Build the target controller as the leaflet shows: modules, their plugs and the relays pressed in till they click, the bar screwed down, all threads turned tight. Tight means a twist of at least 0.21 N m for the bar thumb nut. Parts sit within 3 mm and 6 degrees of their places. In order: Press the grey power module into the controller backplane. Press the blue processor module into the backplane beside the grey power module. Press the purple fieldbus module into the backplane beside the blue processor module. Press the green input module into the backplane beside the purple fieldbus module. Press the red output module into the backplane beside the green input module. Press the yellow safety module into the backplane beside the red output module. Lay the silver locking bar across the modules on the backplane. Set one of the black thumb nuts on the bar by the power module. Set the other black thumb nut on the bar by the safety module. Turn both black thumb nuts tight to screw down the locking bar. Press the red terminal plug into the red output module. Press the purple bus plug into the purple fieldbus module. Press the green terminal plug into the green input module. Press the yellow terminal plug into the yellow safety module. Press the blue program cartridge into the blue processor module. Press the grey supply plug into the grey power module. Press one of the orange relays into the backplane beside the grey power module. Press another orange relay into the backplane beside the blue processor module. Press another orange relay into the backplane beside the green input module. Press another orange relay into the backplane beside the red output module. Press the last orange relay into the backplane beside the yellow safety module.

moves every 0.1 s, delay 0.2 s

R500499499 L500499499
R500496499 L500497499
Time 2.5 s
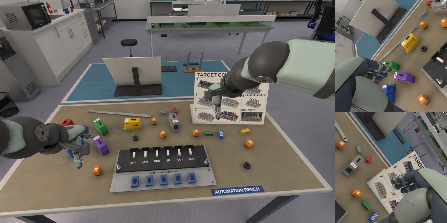C541 R538585350500600499490501599081t513490603i518589604m503590605r489590602e587525276 L439596315499600499511499401081t513510603i518411604m503411605r489410602e392533249 E494541

R500490499e499491501 L500490499e500491501
R500482498e500483501 L500482498e500482501
R501478498e500478502 L501478498e500477502
R501482498e500481502 L501482498e500481502
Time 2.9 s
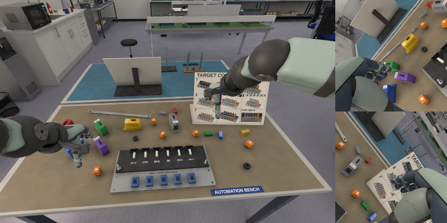C541 R538584350500600499490501599081t513490603i518589604m503590605r489590602e587526276 L438596314499600499511499401081t513510603i518411604m503411605r489410602e392534249 E494541

R500489499e499488502 L501489499e500488502
hold
hold
hold
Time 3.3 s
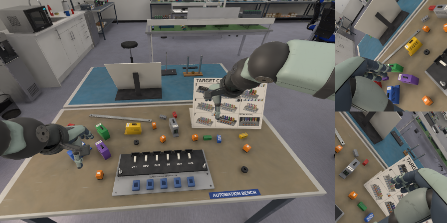C541 R538585350500600499490501599081t513490603i518589604m503590605r489590602e587525276 L439597314499600499511499401081t513510603i518411604m503411605r489410602e392533250 E494541

L500498499
hold
E505509
E515528
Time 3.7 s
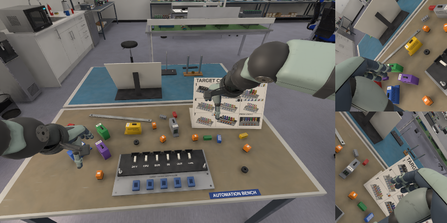C541 R538585350500600499490501599081t513490603i518589604m503590605r489590602e587525276 L439596315499600499511499401081t513510603i518411604m503411605r489410602e392533250 E494541

E525546
E526548
hold
hold
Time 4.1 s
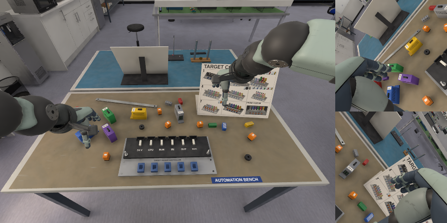C551 R549582348500600499498501600081t513490603i518589604m503590605r489590602e590522270 L446593321499600499502499400081t513510603i518411604m503411605r489410602e394529260 E499551

hold
hold
hold
hold
hold
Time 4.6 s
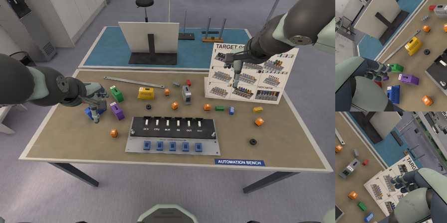C553 R551581348500600499500501600081t513490603i518589604m503590605r489590602e591521269 L448592323499600499500499400081t513510603i518411604m503411605r489410602e395529263 E500553

hold
Lr500504501
Li501500500m501500500r500524499
Li502500500r501551481
Lm502500500r502550460
Lr503530456
hold
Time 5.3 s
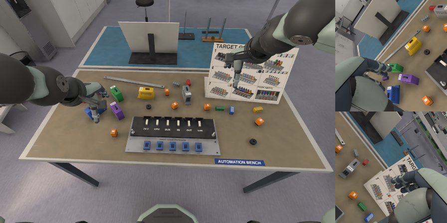C553 R551581348500600499500501600081t513490603i518589604m503590605r489590602e591521269 L448592323499600499500499400081t513510603i519411604m504411605r490459585e395529263 E500553

hold
Lr500499496
hold
Rr500496501 Lr500500499
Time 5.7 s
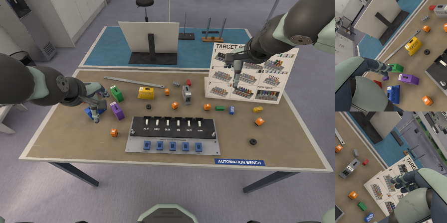C553 R551581348500600499500501600081t513490603i518589604m503590605r489590602e591521269 L448592323499600499500499400081t513511603i520411604m505411605r491466556e395529263 E500553

Ri501500500m501500500r500476499
Ri502500500r501449481
Rm502500500r502450459
Rr503471459
Rr502493472
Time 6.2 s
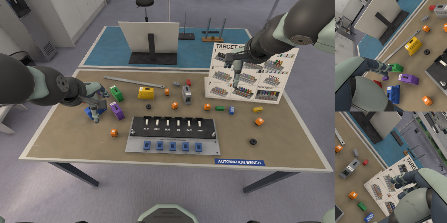C553 R551581348500600499500501600081t513490603i519589604m504590605r488550594e591521269 L448592323499600499500499400081t513511603i520411604m505411605r491466555e395529263 E500553

hold
Rr500500495
R503496498
R508489495501500500500
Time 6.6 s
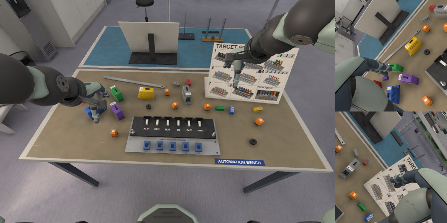C553 R551581348500600499500501600081t513489603i520589604m505590605r492534557e591521269 L448592323499600499500499400081t513511603i520411604m505411605r491466555e395529263 E500553

R517485491503499500500
R527490485507496500500
R536496480511494501500e548530472
R540501478514493501500e557551473
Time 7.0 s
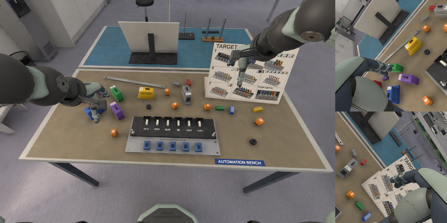C553 R556577346501600502499498600081t513489603i520589604m505590605r491534556e598522262 L448592323499600499500499400081t513511603i520411604m505411605r491466555e395529263 E500553

R542503479515493501500e556566472
R542504479515492502500e548575470
R541503479515492502500e537579468
R540503479515493502500e524578466
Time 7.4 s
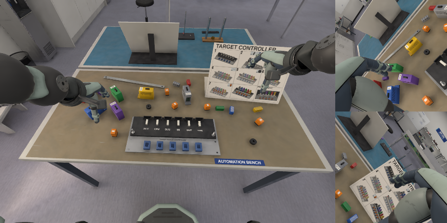C553 R572577338498597522489478597081t513489603i520589604m505590605r491534556e620548250 L448592323499600499500499400081t513511603i520411604m505411605r491466555e394529263 E500553

R540503478515493503500e513577465 Le502500501
R538503479515492503500e503569466
R540504479514493503500e496559464
R534501483515493504500e492546470
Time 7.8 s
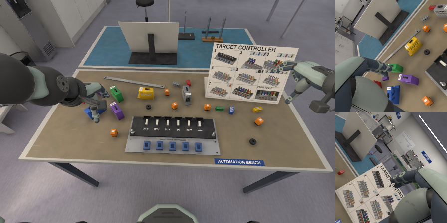C553 R588578330490590542480457588081t513489603i520589604m505590605r491534556e626579236 L448592323499600499500499400081t513511603i520411604m505411605r491466555e395529263 E500553

R527502486513493504500e490537474
R521502489511495503500e492522481
R514501492508497502500
R507500495
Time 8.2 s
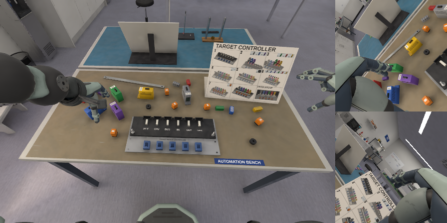C553 R602579325480580557475440576081t513489603i520589604m505590605r491534556e622595225 L448592323499600499500499400081t513511603i520411604m505411605r491466555e394529263 E500553

R501498498501499500500
R498499499
hold
B501499501
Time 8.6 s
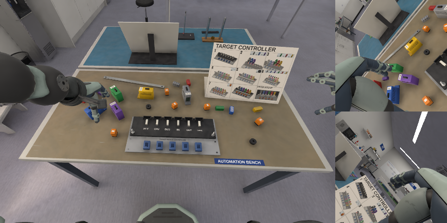C553 R605579323478576561474436572081t513489603i520589604m505590605r491534556e622597223 L448592323499600499500499400081t513511603i520411604m505411605r491466555e395529263 E500553

B507494504
B516487510
B527479517
B536473522
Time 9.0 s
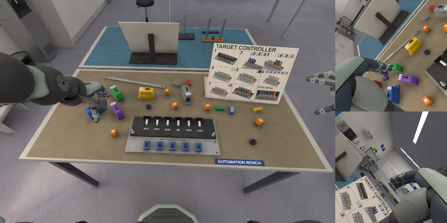C552 R605579324478576561474435572081t513489603i520589604m505590605r491534556e623597225 L448592324500600500500500400081t513511603i520411604m505411605r491466555e396529265 E500553

B544467526
B548463529
B552460532
B553459533
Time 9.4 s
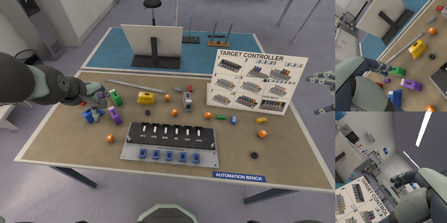C553 R604579324478577561474436572081t513489603i520589604m505590605r491534556e622597223 L448592323499600499500499400081t513511603i520411604m505411605r491466555e395529264 E500553

B554459534
B551461532
B547465529
B541469525
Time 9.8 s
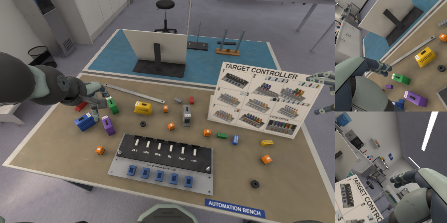C553 R604580323478577560474436572081t513489603i520589604m505590605r491534556e623597227 L448592323499600499500499400081t513511603i520411604m505411605r491466555e396529265 E500553

R497497496 B533474521
B524481515
B515488509
hold
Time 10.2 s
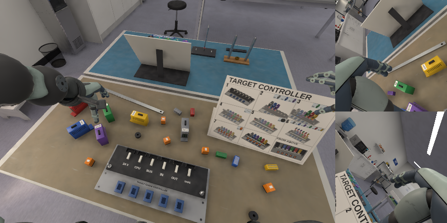C553 R604580323478577560474436572081t513489603i520589604m505590605r491534556e622597223 L447592322499600499500499400081t513511603i520411604m505411605r491466555e394529262 E500553

hold
hold
hold
hold
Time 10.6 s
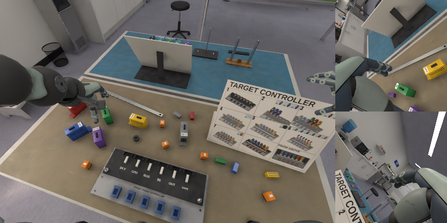C553 R604579323478576561474435572081t513489603i520589604m505590605r491534556e622597223 L448592323499600499500499400081t513511603i520411604m505411605r491466555e394529263 E500553

hold
hold
hold
hold
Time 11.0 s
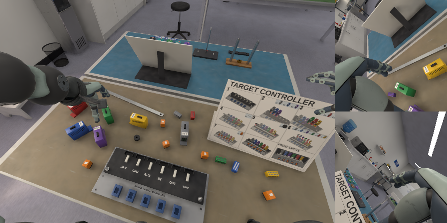C553 R604580323478577560474436572081t513489603i520589604m505590605r491534556e621597223 L448592323499600499500499400081t513511603i520411604m505411605r491466555e394529263 E500553

hold
L505504501500504500500t500499500i500503501m500501500
L513509503500509500500t500496501i500507501m500504500
L520514505500514500500t500493501i500510501m500508500
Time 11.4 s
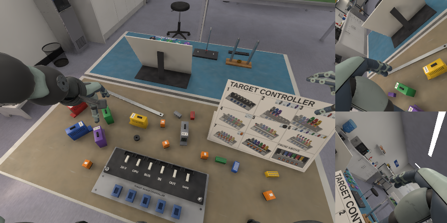C553 R605579323478577561474436572081t513489603i520589604m505590605r491534556e622597223 L449593323499600499498499400081t513510603i520412604m505411605r491466555e395529264 E500553

L523516505501517500500t500491501i500511500m500510500
L526519506501519500500t500489501i500504500m500511500
L528520506500520500500t500495500i500504500m500505500
L530521507500520500500t500496500i500503500m500505500
